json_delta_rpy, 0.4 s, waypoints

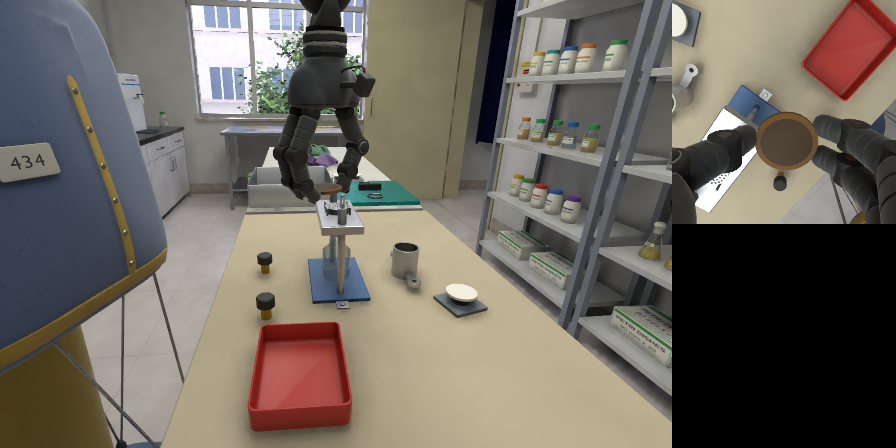R 494 123 238, 1 1 -100, -60 -80 -1, 48, tips 0 -35 176, 15 35 178, -15 36 178. Base. Camera 626 -398 368, -20 92 -34, 97 22 2

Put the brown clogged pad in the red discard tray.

{"arm": {"position": {"x": 7.3, "y": -106.8, "z": -47.7}, "rotation": {"roll": -0.5, "pitch": 0.2, "yaw": 31.2}, "grip": 0.22, "thumb": {"thumb_x": 0.0, "thumb_y": 5.5, "thumb_z": -1.3}, "index": {"index_x": 0.0, "index_y": -3.4, "index_z": -0.3}, "middle": {"middle_x": 0.0, "middle_y": -5.5, "middle_z": -1.0}}}
